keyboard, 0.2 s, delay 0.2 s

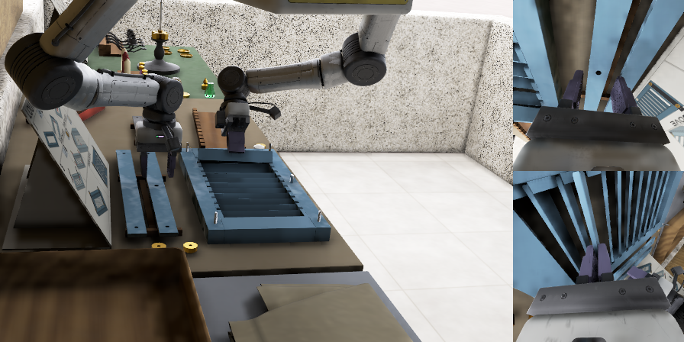R 0 546 1562, 11 76 -64, 17 -64 -75, 5. L -168 553 1399, 0 100 0, -97 0 -23, 47. Base. Camera 1412, 3 36 93, 100 -9 0

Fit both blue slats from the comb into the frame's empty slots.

R> f3 s2 x5
